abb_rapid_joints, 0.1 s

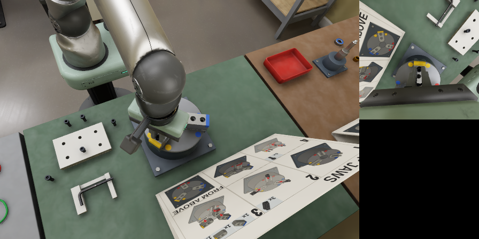R joints -23 17 -16 99 5 64 57, 518 83 138, 0 0 -100, -78 -63 0, 11. Torso joints 430. Base. Camera 692 3 618, -36 27 -89, 45 89 9
MoveAbsJ [-23.2,17.0,-16.2,99.2,5.0,64.4,56.6], vmax, fine, tool0;
g_MoveTo 10.5;
Set_torso [429.7];
Set_base [0.0,0.0,0.0];

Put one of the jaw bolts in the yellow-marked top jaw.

MoveAbsJ [-23.2,17.2,-16.2,99.5,5.1,64.1,56.6], vmax, fine, tool0;
g_MoveTo 0.0;
